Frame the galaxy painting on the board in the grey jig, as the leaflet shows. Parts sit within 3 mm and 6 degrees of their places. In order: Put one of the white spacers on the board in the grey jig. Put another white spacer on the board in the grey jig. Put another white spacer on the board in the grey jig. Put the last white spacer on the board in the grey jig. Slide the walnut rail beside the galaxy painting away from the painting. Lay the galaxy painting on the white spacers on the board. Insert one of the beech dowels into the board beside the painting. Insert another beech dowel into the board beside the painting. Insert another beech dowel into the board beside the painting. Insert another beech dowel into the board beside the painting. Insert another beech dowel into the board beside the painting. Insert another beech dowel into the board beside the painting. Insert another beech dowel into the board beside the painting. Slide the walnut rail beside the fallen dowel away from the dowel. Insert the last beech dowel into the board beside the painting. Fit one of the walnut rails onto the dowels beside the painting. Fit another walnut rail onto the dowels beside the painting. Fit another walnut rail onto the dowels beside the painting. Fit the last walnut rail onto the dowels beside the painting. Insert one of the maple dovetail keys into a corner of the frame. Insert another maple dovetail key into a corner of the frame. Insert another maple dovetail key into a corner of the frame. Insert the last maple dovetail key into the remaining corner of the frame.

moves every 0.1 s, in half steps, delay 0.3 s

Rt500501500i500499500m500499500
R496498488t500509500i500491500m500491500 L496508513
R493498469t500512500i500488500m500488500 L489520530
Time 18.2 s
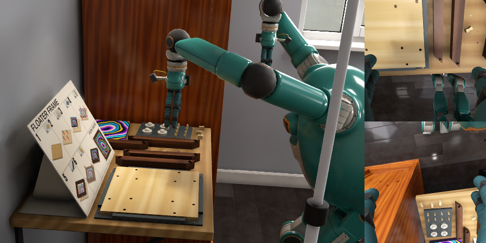C521 R583611687500600500486500401126t500425646i512574647m488574647e596568758 L500629599500600500513500599126t500575645i512426647m488426647e555584550

R485496444t500511500i500489500m500489500 L478538554
R479494420t500508499i500490499m500490499 L467554576
R475492403t500507500i500489500m500489500e450468411 L462564593
R473490393t500506500i500489500m500489500e444478399 L461566601
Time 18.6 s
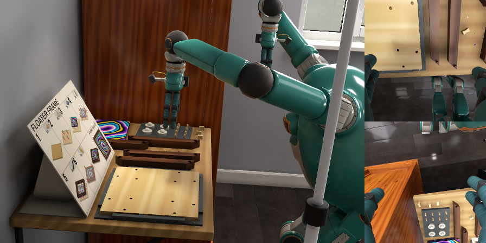C521 R582611683500600500486500401111t500435646i512564647m488564647e594566756 L499632604500600500513500599126t500575645i512426647m488426647e553584552

R473490395t500506500i500488500m500488500e444492397 L463566599500500502500
R476492398t500507500i500489500m500489500 L464566597
R479492416t500508500i500489500m500489500 L468554582
R486494439t500508500i500488500m500488500 L477540560498500502500
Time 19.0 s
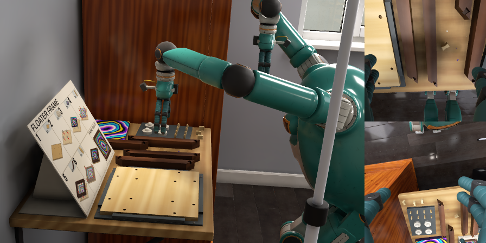C521 R577609662500600501486501401091t500443646i512551647m488551647e583561737 L490645624501600500513500599126t500575645i512426647m488426647e544590569

R492496465t500509500i500488500m500488500 L487524536
R498500486t500509500i500495500m500495500 L494510515
Rt500509500i500495500m500495500
R500500500t500510500
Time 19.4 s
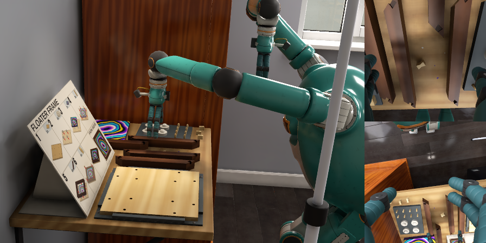C521 R573607647500600501486501401072t500451646i512540647m488540647e576560719 L485655638500600499513501599126t500575645i512426647m488426647e539598588

Rt500504499i500495499m500495499
Rt500501500i500499500m500499500
Rt500503499i500498499m500498499
Rt500517497i500489498m500489498 B500501501
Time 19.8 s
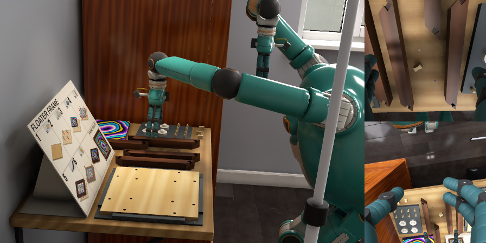C521 R573607645500600500486500401052t500463646i512532647m488532647e575560717 L484657640499600499513501599126t500575645i512426647m488426647e539599590

Rt500504500i500498500m500498500 B501504503
Rt500513497i500491498m500491498 B502508506
Rt500495501i500506501m500506501 B503513509
B503517513
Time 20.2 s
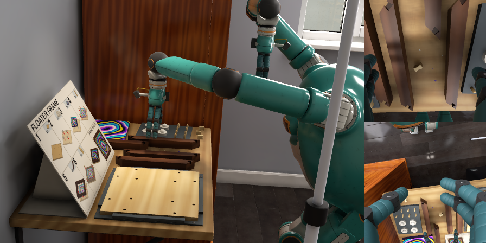C521 R573607644500600500486500401037t500472644i512526646m488526646e575560717 L484656640499600499513501599126t500575645i512426647m488426647e539598590

Rt500493502 B504521516
B505524518
B506527520
B506530522
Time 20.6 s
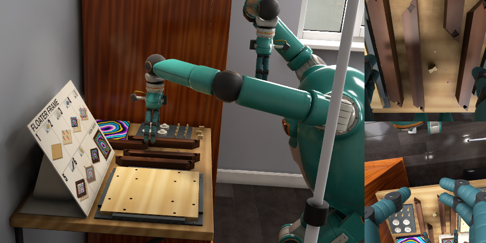C521 R571607636500600500489500401041t500470645i512529646m488529646e572560710 L482657629499600499510501600126t500575645i512426647m488426647e539598582

B506532525
B506534526
B507536527
B508538528
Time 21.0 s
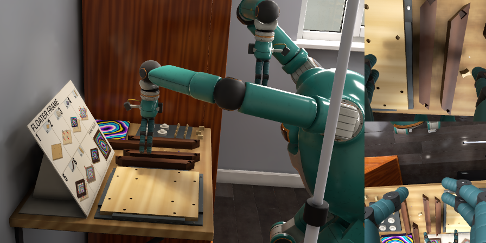C521 R567607620500600500495500400045t500468646i512530646m488530646e564560695 L479657607499600499503501600126t500575645i512426647m488426647e539598565

B508539529
B507538529
B507538529
B507537529
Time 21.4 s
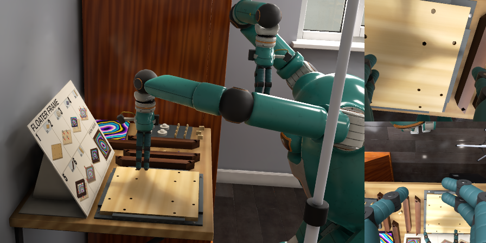C521 R565607598500600500504500400045t500468646i512530646m488530646e555560673 L478656578500600499495501600126t500575645i512426647m488426647e541598541

B507537528
B507535526
B507533525
R500500502 B506531523
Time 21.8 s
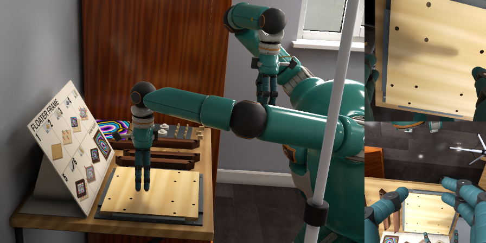C521 R564607575500600500513500401045t500468646i512530646m488530646e548560649 L479656547500600499486501599126t500575645i512426647m488426647e545598516

B505528521
B505525519
B504521516
B504517513
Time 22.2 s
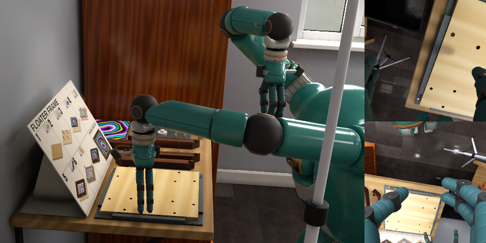C521 R565607557500600500519500402045t500468646i512530646m488530646e543560627 L482657524500600499480501598126t500575645i512426647m488426647e550598495

B503514511
B502510508
B501506504
hold
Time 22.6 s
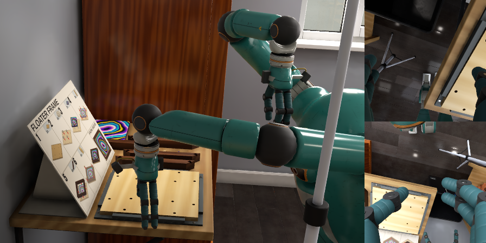C521 R566607543500600500524500403045t500468646i512530646m488530646e541560613 L485656506500600499475501597126t500575645i512426647m488426647e555598481

hold
hold
hold
hold
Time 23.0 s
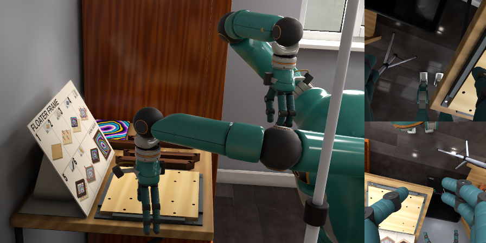C521 R567607540500600500525500403045t500468646i512530646m488530646e541560608 L486656502500600499473501596126t500575645i512426647m488426647e557598477

R491506518
R478514542
R462522567500498500500
R450528585e478528592
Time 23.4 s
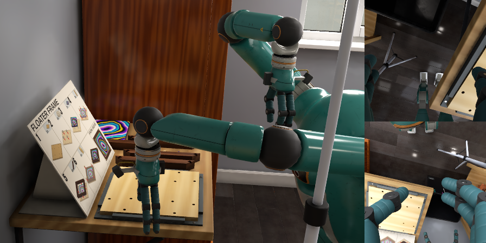C521 R566607541500600500525500403045t500468646i512530646m488530646e541560609 L486656502500600499474501596126t500575645i512426647m488426647e556598477

R446532595500498500500e482534606
R445534600500496500500e489540611
R443534602e499544611
R441536602502498500500e509546612
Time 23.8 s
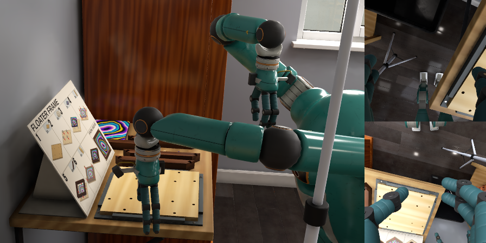C521 R558613556500600500526500404045t500468646i512530646m488530646e536565623 L486657502500600499474501596126t500575645i512426647m488426647e556599477

R443534602502496500500e521544608
R443534602
R441536604500496502500
R441536602500496502500
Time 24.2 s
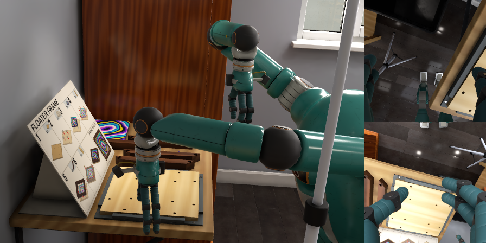C521 R545620578501600500529500404045t500468646i512530646m488530646e536574647 L486656502500600499473501596126t500575645i512426647m488426647e556599477

R443534602502496500500
R443536602502496500500
R443536602502496502500
R443536604502496502500
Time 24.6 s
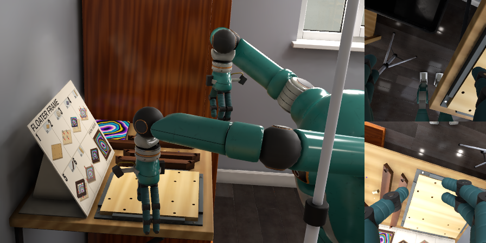C521 R533628600500600500532500405045t500468646i512530646m488530646e544584669 L486657502500600499473501596126t500575645i512426647m488426647e556598477

R443536602500496502500
R441536602500496500500
R441536604502494500500
R443536604
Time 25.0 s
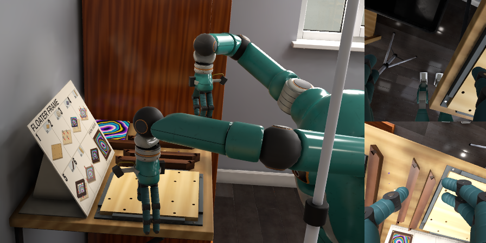C521 R523635620501600500534500406045t500468646i512530646m488530646e556591683 L486656502500600499474501596126t500575645i512426647m488426647e556598477

R445534602502496502500
R443536602500496502500
R443538602500496502500
R445540600
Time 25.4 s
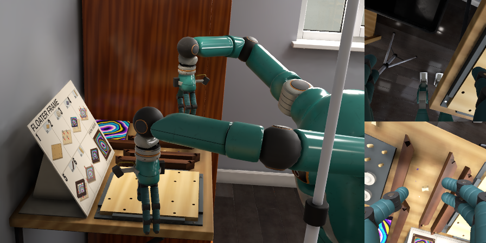C521 R509644645501600500537500407045t500468646i512530646m488530646e565593689 L486656502500600499473501596126t500575645i512426647m488426647e556598477

R446542595502496502500
R452542584
R465542562
R479538536
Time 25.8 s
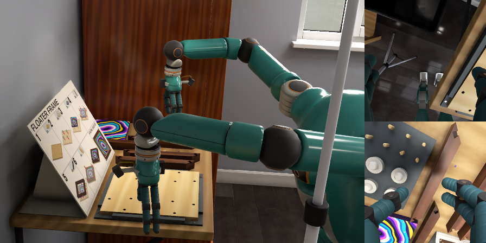C521 R498651664501600500539500408045t500468646i512530646m488530646e566595690 L486656502500600499473501596126t500575645i512426647m488426647e556598477

R490524514
hold
hold
hold
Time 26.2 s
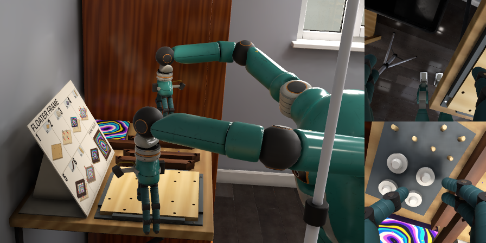C521 R490660678500600500540500409045t500468646i512530646m488530646e562597689 L486657502500600499473501596126t500575645i512426647m488426647e556598477

R500516500
R500534498
R502546498
R502548498
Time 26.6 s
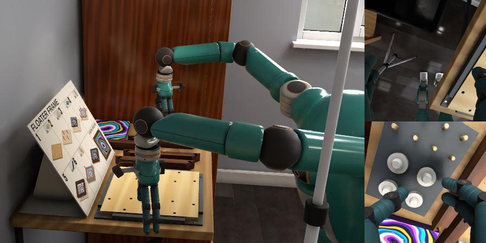C521 R490661678500600501540501409045t500468646i512530646m488530646e562597689 L486656502500600499473501596126t500575645i512426647m488426647e556598477

R500544498
R500536498
R500520500
hold
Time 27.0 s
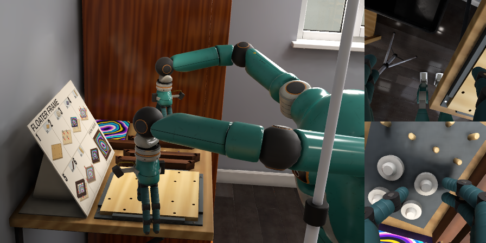C521 R490670678500600501540501408045t500468646i512530646m488530646e561599689 L486657502500600499474501596126t500575645i512426647m488426647e556598477

R500500500
hold
Rt500504500i500496500m500496500
Rt500505500i500495500m500495500
Rt500505500
Rt500505500i500495500m500495500
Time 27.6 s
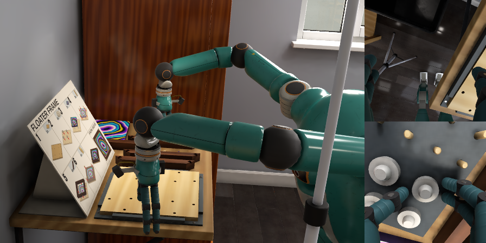C521 R490674678500600501540501408045t500468646i512530646m488530646e561600689 L486656502500600499473501596126t500575645i512426647m488426647e556598477

Rt500505500i500495500m500495500
Rt500505500
Rt500501500i500499500m500499500
Rt500507498i500496499m500496499
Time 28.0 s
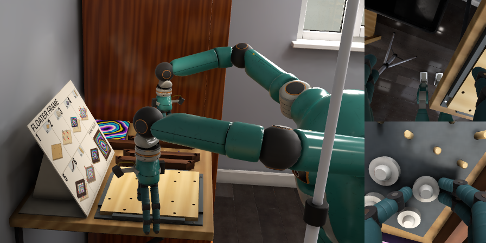C521 R490674678500600501540501408034t500474646i512525646m488525646e561600689 L486656502500600499473501596126t500575645i512426647m488426647e556598477

Rt500513495i500491497m500491497
Rt500517494i500487496m500488496
R500498500
R500480498500502500500i500487496m500488496
R498462490500506500500m500488497
R496456460498518500500
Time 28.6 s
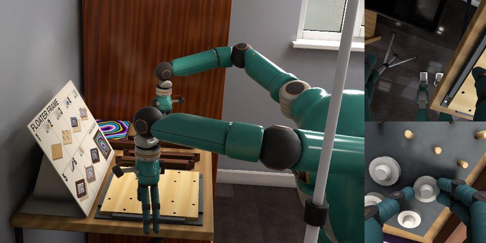C521 R490674678500600501540501408029t500476645i512523646m488523646e561600689 L486657502500600499473501596126t500575645i512426647m488426647e556598477

R491462429500532500500t500511497i500491498m500492499
R485472401500544500500m500492498
R482486385500556500500
R483494379500566500500t500512496
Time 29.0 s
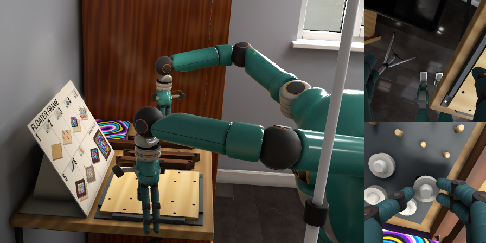C521 R489667672500600500531500405029t500476645i512523646m488522646e561599689 L486656502500600499474501596126t500575645i512426647m488426647e556598477

R483498379498572500500t500514495i500489497m500490497e443504458
R483500379498578500500t500516495i500488497m500489497
R483500381498580500500t500516494i500487496m500488496
R486502385498582500500
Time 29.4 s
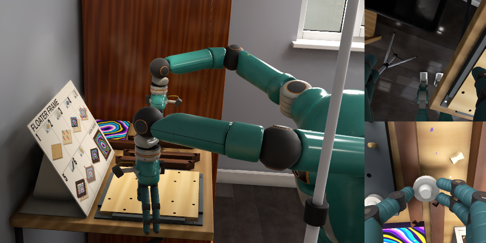C521 R486664648500600501489501401029t500476645i512523646m488523646e552601683 L486657502500600499473501596126t500575645i512426647m488426647e556598477

R484500387500582500500
R484498387500582500500
R486500387498580500500e448502425
R487500389498582500500e453500422
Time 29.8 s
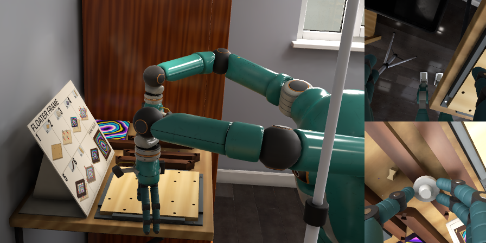C521 R482664623500600500435500424029t500477645i512523646m488522646e539602672 L486657502500600499473501596126t500575645i512426647m488426647e556598477

R484500387500582500500e456502414
R484500383500580500500e459502403
R485500381500578502500
R485502381500572502500
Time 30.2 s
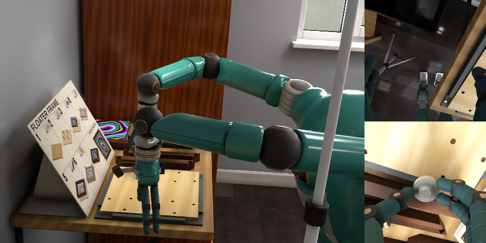C521 R479664598501600500403501474029t500477645i512523646m488522646e528603656 L486657502500600499474501596126t500575645i512426647m488426647e556598477

R485504381498566502500
R484506385498558502500
R486514395500548500500
R490522423500534500500e503510415
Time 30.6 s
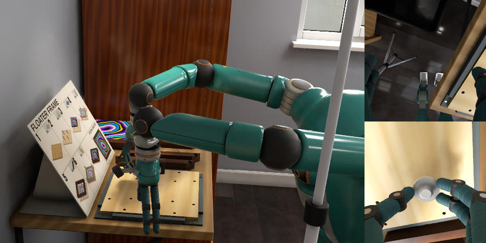C521 R476664576501600501403500523029t500477645i512523646m488522646e521604634 L486657502500600499473501596126t500575645i512426647m488426647e556598477

R495526454498520502500t500514495i500489496m500490497
R497516482498508502500t500512496i500490497m500491497
Rt500511497i500491498m500492498
hold
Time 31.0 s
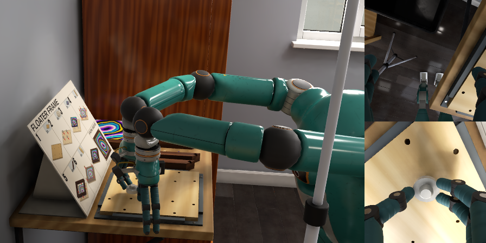C521 R473667553500600501418500557029t500477645i512523646m488522646e519607611 L486657502500600499473501596126t500575645i512426647m488426647e556598477

hold
R497504505498500498500
R493508507497500496500
R495510505497500496500
R500508500
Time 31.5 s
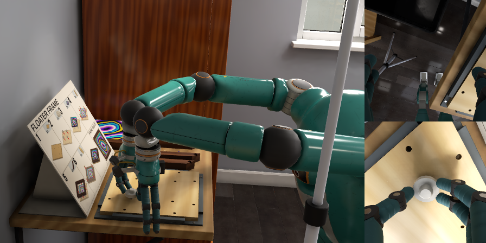C521 R473669551500600500419500559029t500476645i512523646m488522646e520608609 L486656502500600499474501596126t500575645i512426647m488426647e556598477

R500508500
R500510500
R500510500
R500506500
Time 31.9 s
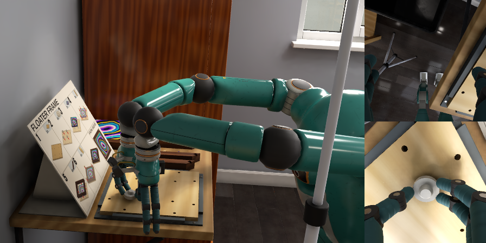C521 R472671552502600499419503559029t500476645i512523647m488522646e519610609 L486657502500600499474501596126t500575645i512426647m488426647e556598477

hold
hold
Rt500509497i500493498m500494498
Rt500503499i500498499m500498499
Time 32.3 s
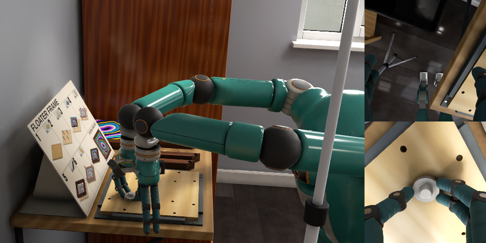C521 R472672552502600498419503559029t500476645i512523647m488522646e519610609 L486657502500600499473501596126t500575645i512426647m488426647e556598477

Rt500499500i500501500m500501500
Rt500498500i500502500m500502500
Rt500497500i500503500m500503500
Rt500496500i500504500m500504500
Rt500494500i500506500m500506500
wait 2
